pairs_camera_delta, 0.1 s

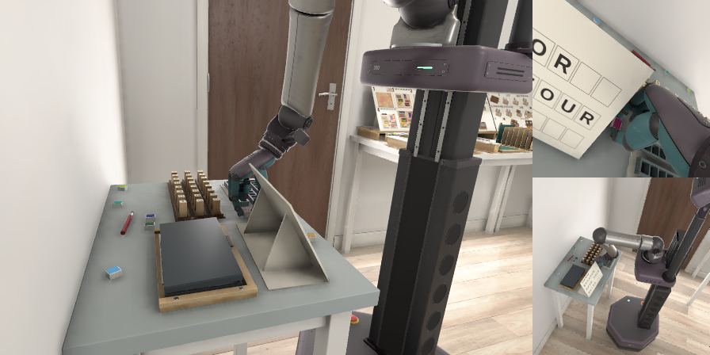R -44 72 749, -3 98 21, -95 4 -32, 8, tips 15 30 124, 15 61 126, 7 44 72, -10 41 63, -21 39 58. Base. Camera 300, 5 -96 -28

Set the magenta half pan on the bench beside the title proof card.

position x=-1 y=+4 z=+1 rotation rx=+0.1 ry=-0.2 rz=-0.1 grip=+1 thumb thumb_x=+0 thumb_y=-1 thumb_z=+0 index index_x=+0 index_y=+1 index_z=+0 middle middle_x=+0 middle_y=+0 middle_z=+1 ring ring_x=+0 ring_y=+0 ring_z=+0 little little_x=+1 little_y=+0 little_z=+1 | base forward=+0 left=+0 turn_left=+0.0
